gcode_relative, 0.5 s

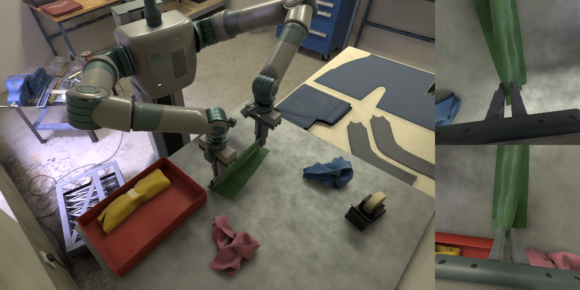R 621 -91 89, -1 0 -100, 98 19 0, 12. L 578 134 90, 0 0 -100, -98 -19 0, 13. Base. Camera 1130 -391 887, -58 35 -73, 56 83 -5

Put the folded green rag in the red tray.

T1 G91 G1 X-2.4 Y-0.1 Z-7.9 A0.0 B0.0 C0.0 S8.4
T2 G91 G1 X-1.9 Y-0.1 Z-8.4 A0.0 B0.0 C0.0 S8.4
